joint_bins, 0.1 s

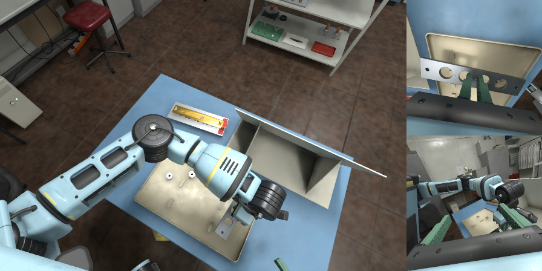R joints 67 42 -34 125 111 -46 142, 423 -41 289, 2 100 -7, 100 -2 -4, 110. L joints 112 20 -92 85 -98 96 -2, 532 108 69, -7 18 -98, -92 -38 0, 13. Torso joints 347. Base. Camera 364 67 783, 26 39 -88, 84 -54 1

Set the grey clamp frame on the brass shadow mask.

128 128 128 128 128 128 128 255 130 142 129 147 128 129 123 1 128 128 128 128
